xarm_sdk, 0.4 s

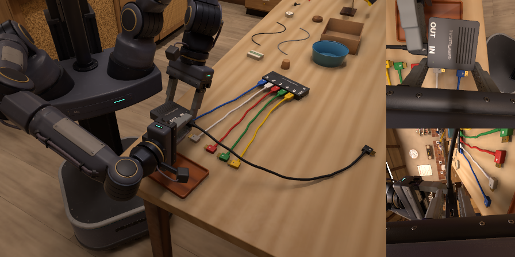R 523 151 108, -53 84 -8, 4 -7 -100, 24. L 458 165 108, 16 -35 -92, -93 -38 -1, 74. Camera 1076 -88 616, -68 32 -66, 43 90 -1
right.set_servo_cartesian([522.6, 150.9, 107.9, -94.8, 0.2, 32.4])
right.set_gripper_position(185)
left.set_servo_cartesian([458.2, 165.0, 108.4, -179.1, -22.7, -68.3])
left.set_gripper_position(574)

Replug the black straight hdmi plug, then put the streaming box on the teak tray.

right.set_servo_cartesian([549.1, 111.9, 127.5, -95.6, 0.1, 31.9])
left.set_servo_cartesian([458.5, 164.7, 108.6, -179.1, -22.8, -68.4])
left.set_gripper_position(425)
